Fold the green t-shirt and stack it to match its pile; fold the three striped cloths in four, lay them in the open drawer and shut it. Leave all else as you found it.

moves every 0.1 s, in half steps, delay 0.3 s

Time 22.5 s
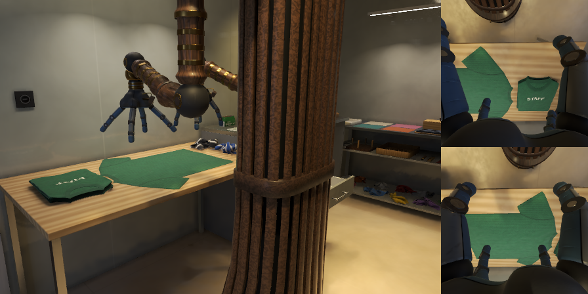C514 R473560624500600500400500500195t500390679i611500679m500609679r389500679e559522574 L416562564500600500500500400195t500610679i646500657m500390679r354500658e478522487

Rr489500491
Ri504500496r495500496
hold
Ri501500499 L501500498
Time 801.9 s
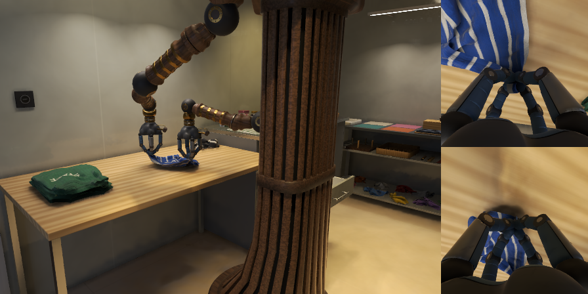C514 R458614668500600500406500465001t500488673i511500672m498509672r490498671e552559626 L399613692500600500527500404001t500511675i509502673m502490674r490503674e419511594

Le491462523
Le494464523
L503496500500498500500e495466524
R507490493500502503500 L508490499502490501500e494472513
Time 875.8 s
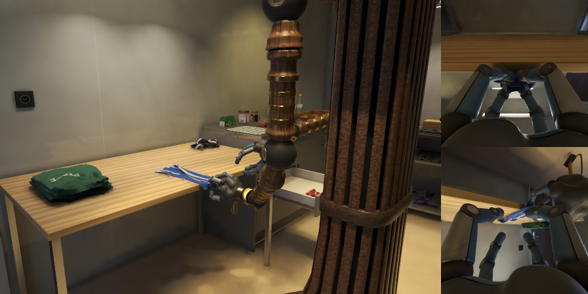C514 R529614629423561517442444440070t500456679i545500679m500545679r455500679e678531632 L490634616429498570450571450012t500518671i513502669m498486669r488500668e548564490

Li505500503m500495503r495500503
Lt500502501i504500502m500496502r496500502
Li503500502m500496502r497500502
Lt500502501i503500502r497500502
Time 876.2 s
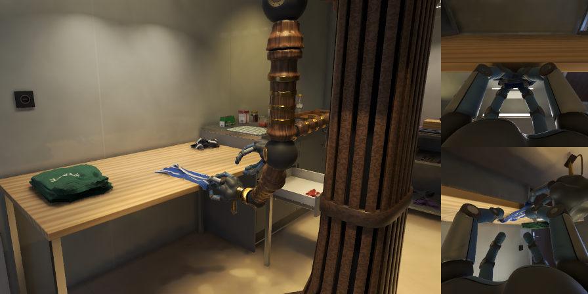C514 R529614629423561517442444440070t500456679i545500679m500545679r455500679e678531632 L490633616428498570450571450022t500523676i519500674m500481674r481500674e548564490

Lm500497501
Li502500501m500498501r498500501
Lt500501501
hold
Lr499500500
hold
L501498496
L499498492500502500500
L496498488500504500500
L496498488498506499500
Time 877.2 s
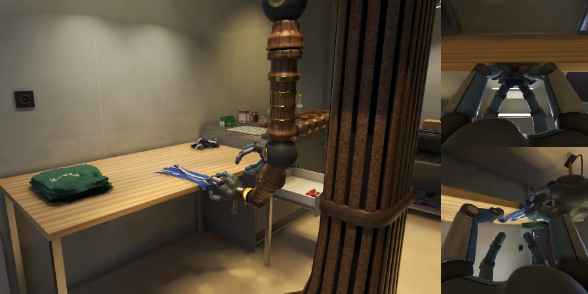C514 R529614629423561517442444440070t500456679i545500679m500545679r455500679e678531632 L490633616428498570450571450033t500527679i526500678m500474678r474500678e548564490

L496496488500506497500
L496498488
L496498488500506500500
L496498488500510500500
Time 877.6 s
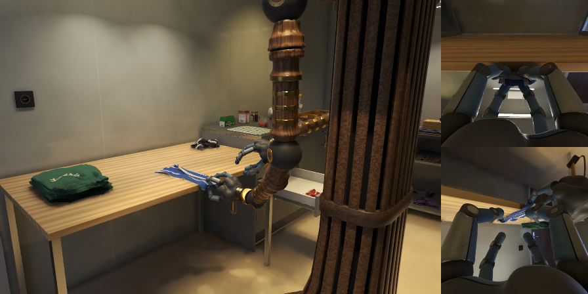C514 R529614629423561517442444440070t500456679i545500679m500545679r455500679e678531632 L489633615430499571449571451033t500527679i526500678m500474678r474500678e552564488

L496498485500510500500
L496496485500510500500
L498498486500510500500
hold
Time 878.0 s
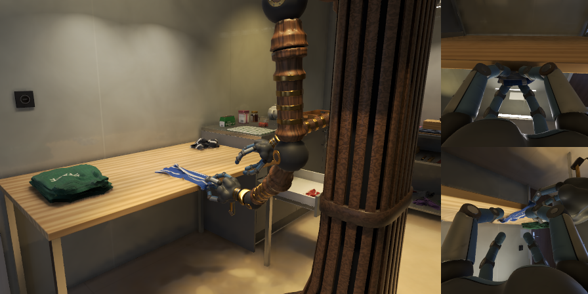C514 R529614629423561517442444440070t500456679i545500679m500545679r455500679e678531632 L489633613434500575447571454033t500527679i526500678m500474678r474500678e555564484

hold
hold
L500500497
Lt500498499i499500499m500502499r502500499
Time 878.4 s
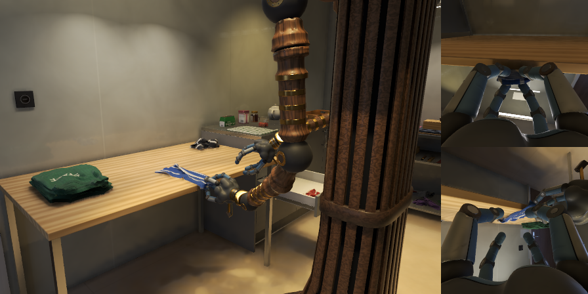C514 R529614629423561517442444440070t500456679i545500679m500545679r455500679e678531632 L488633611439500579444571457033t500527679i526500678m500474678r474500678e557564481

Lt500495498i494500498m500506498r506500498
Lt500491496i488500494m500512494r513500494
Lt500483491i476500486m500524486r525500486
Lt500475484i465500475m500535475r535500475
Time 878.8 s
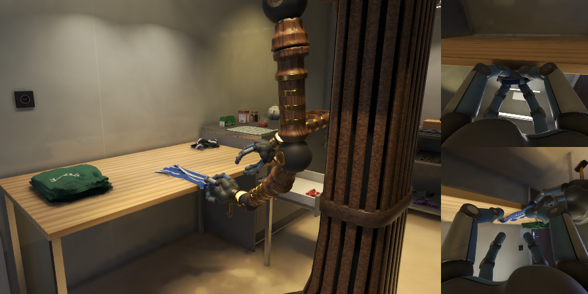C514 R529614629423561517442444440070t500456679i545500679m500545679r455500679e678531632 L488633611439500579444571457033t500527678i526500678m500474678r474500678e557564481

Lt500479486i470499478m501530478r529500478
Lm503526481
Lm503526481
hold
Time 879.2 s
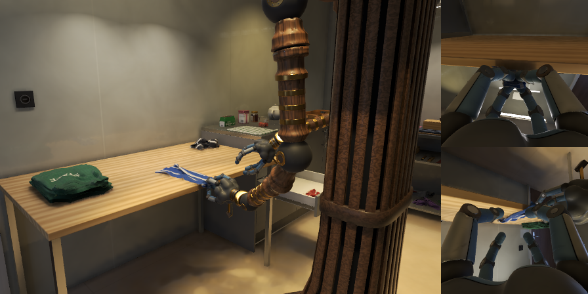C514 R529614629423561517442444440070t500456679i545500679m500545679r455500679e678531632 L488633611439500579444571457008t500515673i513502671m498488671r489500671e557564481

Lt500482487i473497480m503527480r527501480
hold
hold
Lt500481487
Li473496479
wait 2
Lm503528479e491500499
hold
Le488502496
Lr528500479
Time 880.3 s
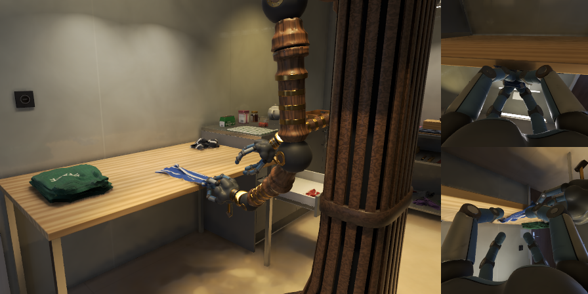C514 R529614629423561517442444440070t500456679i545500679m500545679r455500679e678531632 L488633611439500579444571457005t500514673i511504671m497489671r489499671e557564481

Li472496479e488500499
L500498497
R501498498 L501496498499500502500e491500496
R507486497498500496500e505492506 L502488497493500510500t500480486
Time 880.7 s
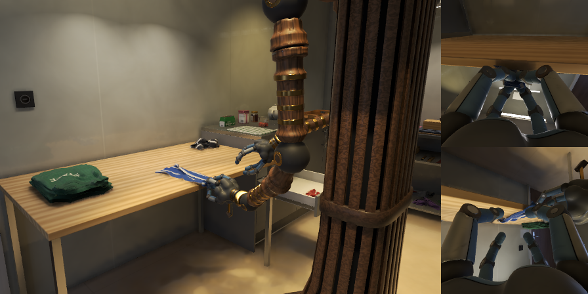C514 R529614629423561517442444440070t500456679i545500679m500545679r455500679e678531632 L488633611439500579444571457005t500514673i511504671m497489671r489500671e555564480

R512474496497500493500e511488508 L507478497486502517500i472496478
R514470498499500492500e513488506 L507472497482502522500
R517470497499500492500e513488502 L507472497482502522500
R514470498499500492500e514490500 L507472497482504522500
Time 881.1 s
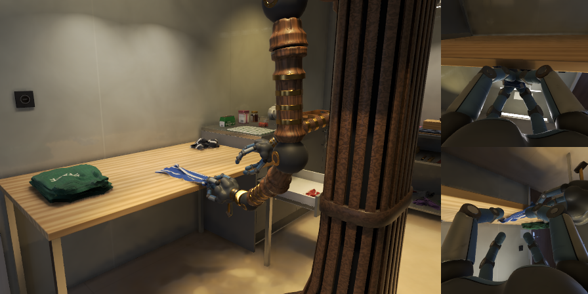C514 R530613629424562517442445441070t500456679i545500679m500545679r455500679e679530633 L488632611439500579442568455005t500514673i511504672m497489671r489500671e554564479

R513472499500500493500e515494496 L506472499482504522500
R514472498500500493500e515496493 L506474499483502520500
R514472498497500493500e515496493 L507472497483502520500
R510482497e508498496 L507476497482502522500
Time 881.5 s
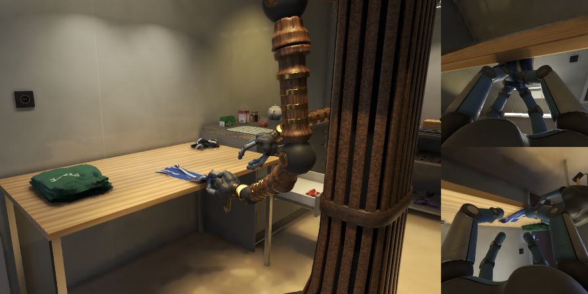C514 R533607629428567516438448441070t500456679i545500679m500545679r455500679e682528633 L490626611441502581431550448005t500514673i511504672m497489672r489499671e559563474

Re501500498 L504476501483504524500
L504478501483504524500
L506478499484504523500
L506478499484504523500
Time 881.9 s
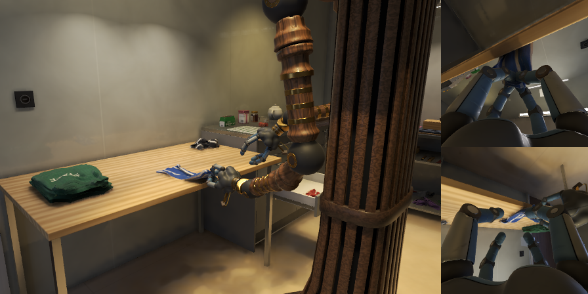C514 R536602629431571515436450442070t500456679i545500679m500545679r455500679e685527632 L491621611442504581424533444005t500514673i511504672m497489672r489499671e564563471

L504478501483502524500
L506478502481502523500
L504478501482504522500
L506478499484504523500
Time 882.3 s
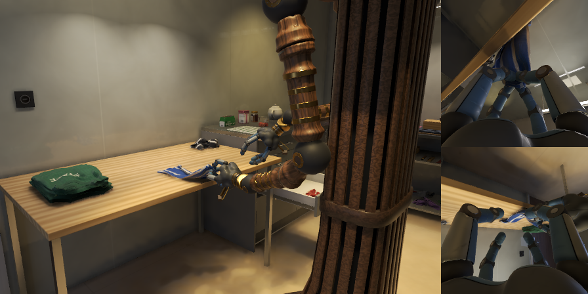C514 R536602629431571515436450442070t500456679i545500679m500545679r455500679e685527631 L492616611444505582418508443005t500514673i511504672m497489672r489499671e567562469

L506478499483502524500e513496495
L503478500483502524500e511496495
L504480501485504521500e509496494
L504488498489502512500e505498496
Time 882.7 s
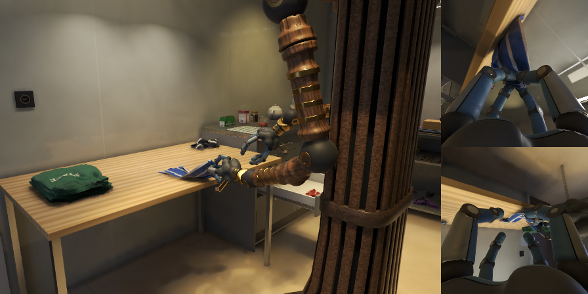C514 R536602629431571515436450442070t500456679i545500679m500545679r455500679e685527631 L494612612445507583417485446005t500514673i511504672m497489672r489499671e572561469

L502494497e501500498
Le499500502
L500500497502500501500
hold
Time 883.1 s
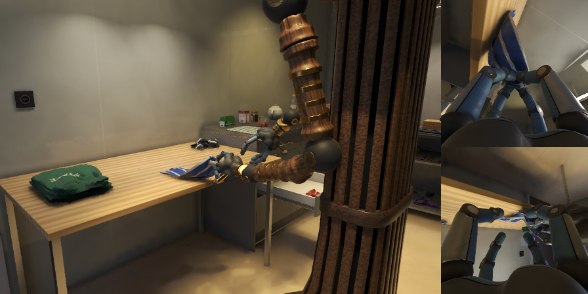C514 R536602629431571515436450442070t500456679i545500679m500545679r455500679e685527631 L494608613445509583420466450005t500514673i511504672m497489672r490499671e574560468

hold
hold
L500498497
hold
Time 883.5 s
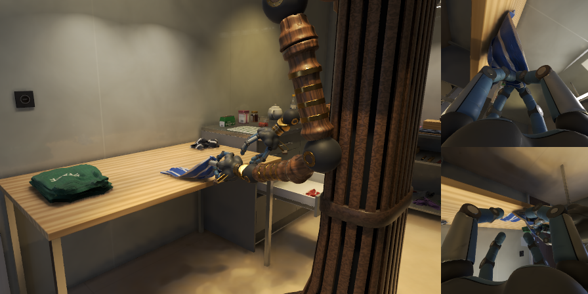C514 R536602629431571515436450442070t500456679i545500679m500545679r455500679e685527631 L495608613445508583420466450005t500514673i511504672m497489672r490499671e574560468

hold
R490488500503496510500
R479478502505492521500
R476474503504490525500
R478474504504490525500
R476474503504490525500
R476478503504492525500
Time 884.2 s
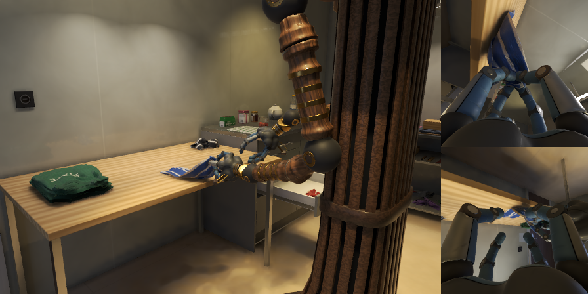C514 R534599629425565514442446439070t500456679i545500679m500545679r455500679e686527630 L494608613445508583420466450005t500514673i511504672m497489672r490499671e574560468

R487486501503496517500
R497494498
hold
hold
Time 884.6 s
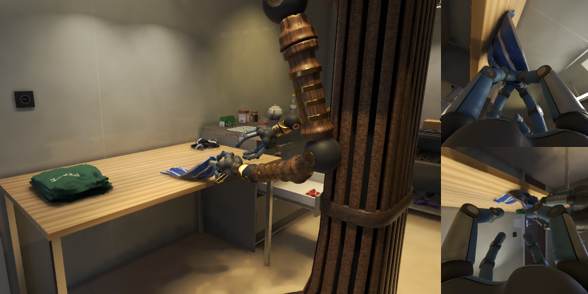C514 R528594630414549510457438434070t500456679i545500679m500545679r455500679e688529627 L495608613445508583420466450005t500514673i511504672m497489672r490499671e574560468

hold
L495508494507498490500
L490518490513496482500
L489520487516496482500
L489522487517496480500
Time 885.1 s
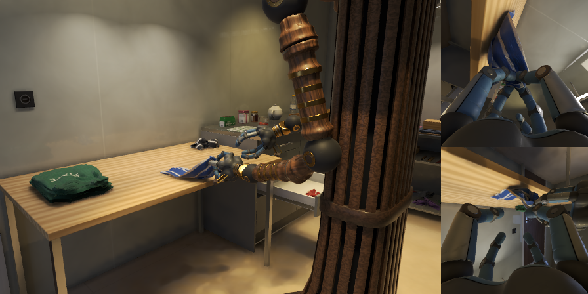C514 R527593631412547510459438433070t500456679i545500679m500545679r455500679e688529625 L494608613445508583420466450005t500514673i511504672m497489672r490499671e574560468

L486520488517496480500
L488520489517496480500
L489522487517496480500
L488522489517496480500
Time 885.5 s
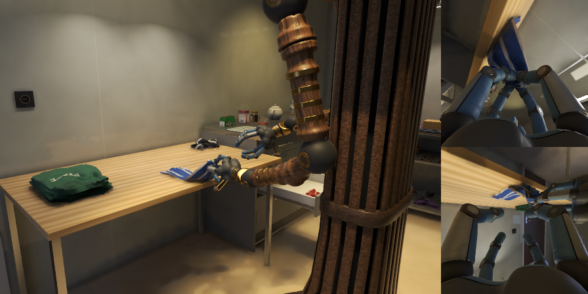C514 R527593631412547510459438433070t500456679i545500679m500545679r455500679e688529625 L492612610443507582418484445005t500514673i511504672m497489672r490499671e570561467

L490522490517494480500
L491522491518494478500
L490520493521494478500
L489520495521494478500
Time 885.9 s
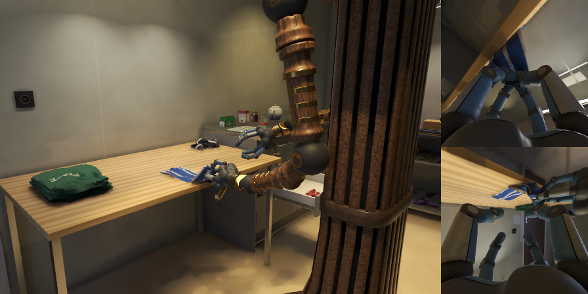C514 R527593631412547510459438433070t500456679i545500679m500545679r455500679e688529625 L489617608442505581419504442005t500514673i511504672m497489672r489499671e565562468

L489522492521494478500
L489522492521494478500
L490520493519492477500
L490520493519492477500
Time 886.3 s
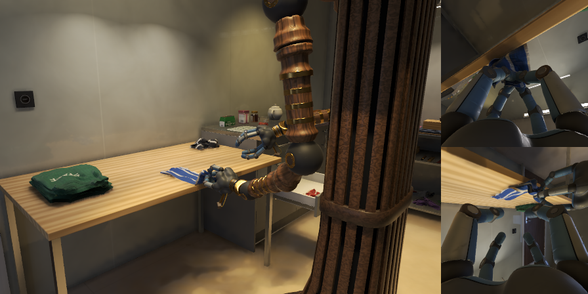C514 R527593631412547510459438433070t500456679i545500679m500545679r455500679e688529625 L487622607439503579423524440005t500514673i511504672m497489672r489499671e561563470

L493518495518492481500
L496514499516494484500
L497514500516492484500
L497514500516492484500
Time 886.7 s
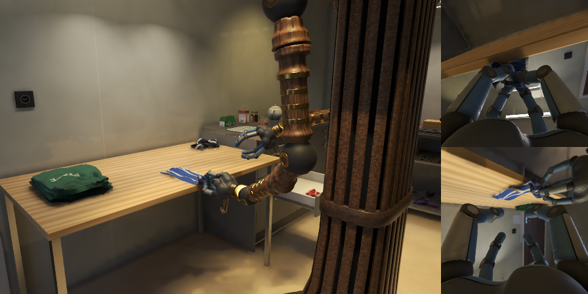C514 R527593631412547510459438433070t500456679i545500679m500545679r455500679e688529625 L485627606435502576434549443005t500513673i511504672m497489672r489499672e558564474

L497514500516492484500
L497512500515494486500
L498506499509496491500
hold
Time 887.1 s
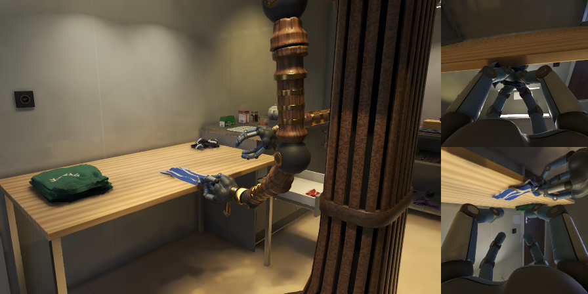C514 R527593631412547510459438433070t500456679i545500679m500545679r455500679e688529625 L484631606431500572444563446005t500513673i511504672m497489672r489499672e554564478

hold
hold
hold
L501496498
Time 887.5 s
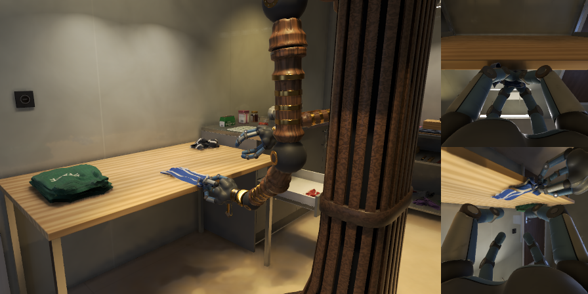C514 R527593631412547510459438433070t500456679i545500679m500545679r455500679e688529625 L483633606428500570451571449005t500513673i511504672m497489672r489499672e553564481

L501494498
Lt500482487i474496480m503527480r527501480
L500496497t500484489i477496483m503524483r524501483
L500494497t500485491i478496485m503522485r522500485
Lt500490495i485496491m503515491r515500491
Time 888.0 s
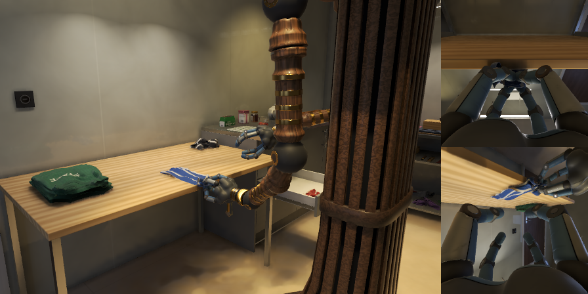C514 R527593631412547510459438433070t500456679i545500679m500545679r455500679e688529625 L483632606428500570451571449005t500513673i511504672m497489672r489499672e553564480

L500496497t500502501i502496501m503499501r499500501
L500494497t500511504i514496506m503487506r487501506
Lt500512504i515496506m503486506r485501506
L500496497t500513504i518497506m502482506r482500506
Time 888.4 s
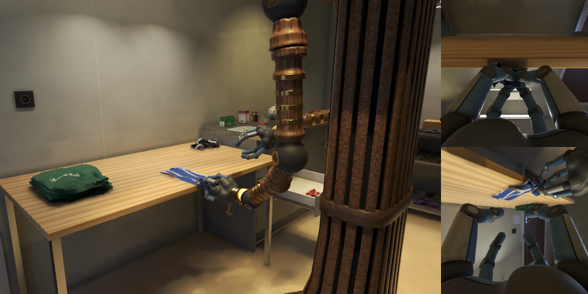C514 R527593631412547510459438433070t500456679i545500679m500545679r455500679e688529625 L483632606429500570451571449006t500514674i511504672m497489672r489499672e554564480

L498496499t500505502i508499503m500492503r492500503
L500496500t500505501i506500501m500494501r494500501
L501496498t500502500i501500500m500499500r499500500
L500496497t500505499i504500499m500496499r496500499
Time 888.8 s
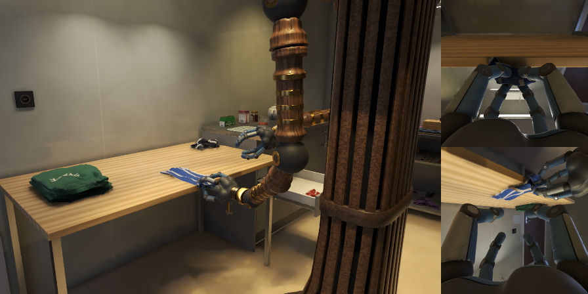C514 R527593631412547510459438433070t500456679i545500679m500545679r455500679e688529625 L483631606428500570451571449031t500526679i525500678m500475678r475500678e554564479

L500494497t500501500i501500500m500499500r499500500
L498494499t500505500i506500500m500494500r494500500
L498496499t500502500i503500500m500497500r497500500
L498496499t500506500i507500500m500493500r493500500
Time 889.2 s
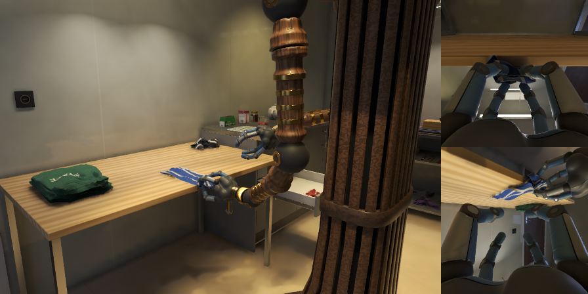C514 R527593631412547510459438433070t500456679i545500679m500545679r455500679e688529625 L483630606428500570451571449040t500530679i530500679m500470679r470500679e554564479

L500494497t500501500i502500500m500498500r498500500
Lt500506500i506500500m500494500r494500500
L500496497t500502500i502500500m500498500r498500500
L500496497t500507500i507500500m500493500r493500500
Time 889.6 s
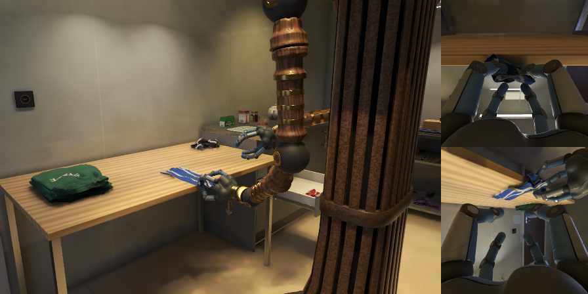C514 R527593631412547510459438433070t500456679i545500679m500545679r455500679e688529625 L483630607429500570451571449049t500534679i534500679m500466679r466500679e554564479

L501496498r495500500
hold
L500498497
hold
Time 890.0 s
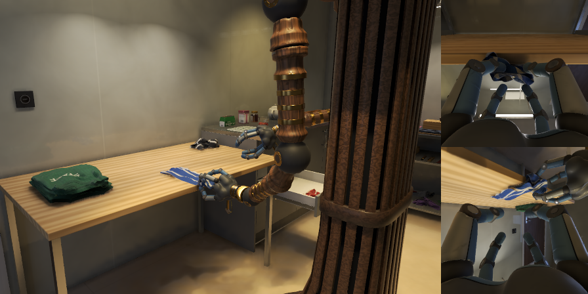C514 R527593631412547510459438433070t500456679i545500679m500545679r455500679e688529625 L483629607429500570451571449059t500540679i539500679m500460679r461500679e555564478

hold
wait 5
L507500493498500499500t500502500i502500500m500498500r498500500
L515502489
L520504485500500497500t500504500i504500500m500496500r496500500
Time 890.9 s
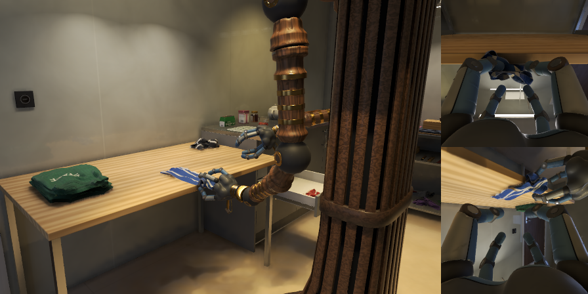C514 R527593631412547510459438433070t500456679i545500679m500545679r455500679e688529625 L483628607428500570451571449068t500544679i544500679m500456679r456500679e555564478

L520504485498500496500t500502500i502500500m500498500r498500500
L519502487t500505500i505500500m500495500r495500500
L519502487498500499500t500502500i502500500m500498500r498500500
L519504487497500498500t500505500i505500500m500495500r494500500
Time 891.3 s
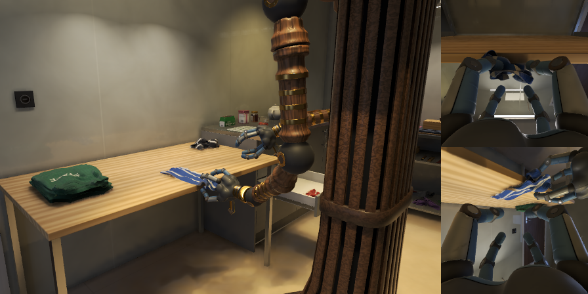C514 R527593631412547510459438433070t500456679i545500679m500545679r455500679e688529625 L486629604428502570452571448073t500547679i546500679m500453679r454500679e557564476

L518504488t500502500i502500500m500498500r498500500
L511506495t500506500i506500500m500494500r494500500
L503508502t500501500i502500500m500498500r498500500
L499508504t500506500i506500500m500494500r494500500
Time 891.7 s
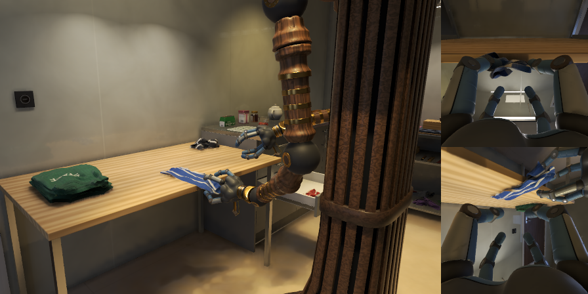C514 R527593631412547510459438433070t500456679i545500679m500545679r455500679e688529625 L491630602429505570453570447082t500551679i550500679m500450679r449500679e560563473

L501508506t500501500i502500500m500498500r498500500
L501506506502500501500t500507500i507500500m500493500r493500500
L500506503t500501500i502500500m500498500r498500500
L500508503t500506500i507500500m500493500r493500500
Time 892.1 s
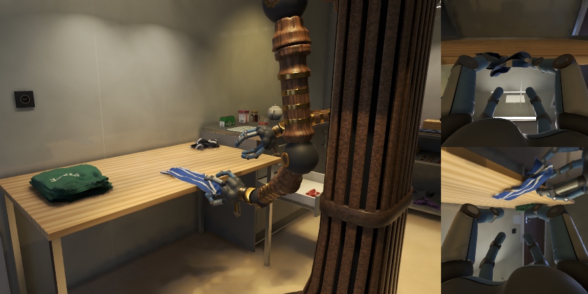C514 R527593631412547510459438433070t500456679i545500679m500545679r455500679e688529625 L492632603429505570453570447091t500556679i555500679m500445679r445500679e560563474

L501508506t500501500i502500500m500498500r498500500
L500506507t500507500i507500500m500493500r493500500
L501508506t500502500i502500500m500499500r498500500
L500508503502500501500t500507500i507500500m500493500r493500500
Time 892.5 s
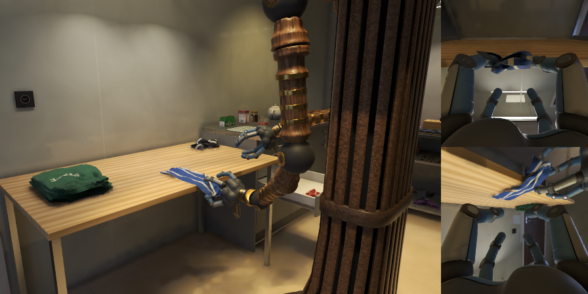C514 R527593631412547510459438433070t500456679i545500679m500545679r455500679e688529625 L492634604428504570453570447100t500560679i560500679m500440679r440500679e558564477

L499506504t500502500i502500500m500498500r498500500
L501508506t500507500i507500500m500493500r493500500
L501508506t500502500i502500500m500498500r498500500
L499506504t500507500i507500500m500493500r493500500
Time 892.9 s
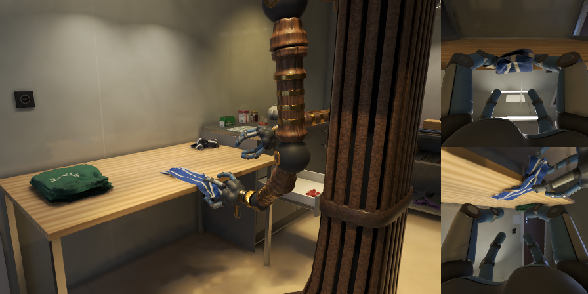C514 R527593631412547510459438433070t500456679i545500679m500545679r455500679e688529625 L492636606428503570452571447108t500564679i564500679m500436679r436500679e555564480

L498506506502500501500t500502500i502500500m500497500r498500500
L496506509503500502500t500505500i506500500m500494500r494500500
L488502514507500505500t500502500i503500500m500497500r497500500
L484500516507500505500t500503500i504500500m500496500r496500500
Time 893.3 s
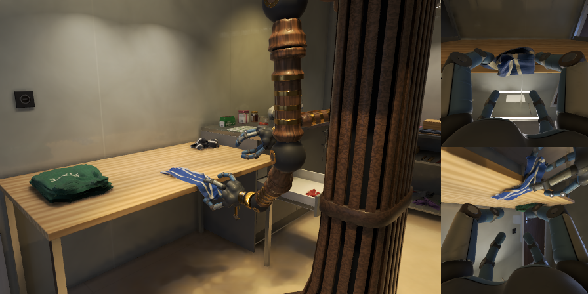C514 R527593631412547510459438433070t500456679i545500679m500545679r455500679e688529625 L492638608428503570452571448121t500571679i570500679m500430679r430500679e553564483

L484500516505500506500t500502500
L485498514505500506500t500502500i502500500r498500500
L484498513505500506500t500502500i502500500m500498500r498500500
L485500514507500507500
